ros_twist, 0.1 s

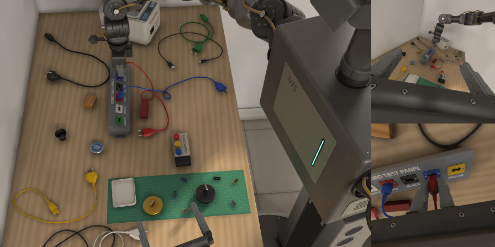R 418 -639 78, 5 -2 -100, -24 -97 1, 19. L 451 65 367, 4 -100 -7, -100 -4 2, 110. Camera 540 442 1263, -18 -55 -82, -95 31 0

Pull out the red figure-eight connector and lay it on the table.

right_twist: {linear: {x: -0.004, y: 0.002, z: 0.006}, angular: {x: 0.00, y: 0.00, z: 0.00}}
right_gripper: {position: 0.000}
left_twist: {linear: {x: 0.000, y: 0.002, z: 0.000}, angular: {x: 0.00, y: 0.00, z: 0.00}}
left_gripper: {position: 0.110}
